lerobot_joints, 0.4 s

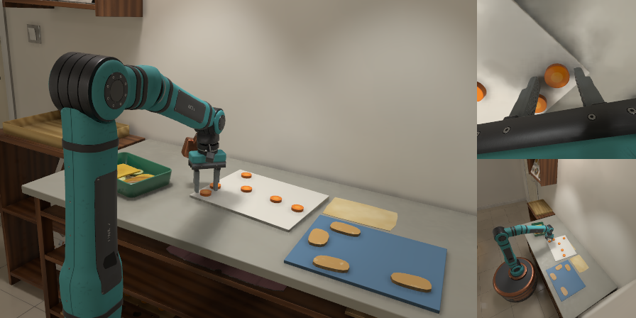R joints -1 -3 117 0 67 -44, 596 7 34, -1 -1 -100, -71 71 0, 52. Camera -574 -574 600, 87 35 -33, 40 -92 7
{"j1.pos": -0.8, "j2.pos": -3.2, "j3.pos": 116.6, "j4.pos": -0.3, "j5.pos": 66.7, "j6.pos": -44.1, "grip.pos": 48}

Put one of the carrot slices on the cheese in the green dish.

{"j1.pos": -0.8, "j2.pos": -2.9, "j3.pos": 117.4, "j4.pos": -0.3, "j5.pos": 65.4, "j6.pos": -44.2, "grip.pos": 48}
